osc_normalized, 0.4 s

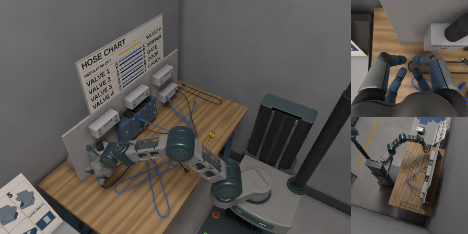R 383 -632 121, 0 -51 -86, -71 61 -35, 28, tips 0 -23 157, 24 0 158, 0 23 157, -24 0 157. Base. Camera 792 41 1146, -62 -39 -69, -54 84 1

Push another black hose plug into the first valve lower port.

[0.033, -0.003, -0.067, 0.012, -0.003, -0.017, 0.86, 0.000, 0.038, -0.019, -0.059, 0.000, -0.029, 0.000, -0.059, -0.029, 0.059, 0.000, -0.029, 0.000, 0.000, 0.000]
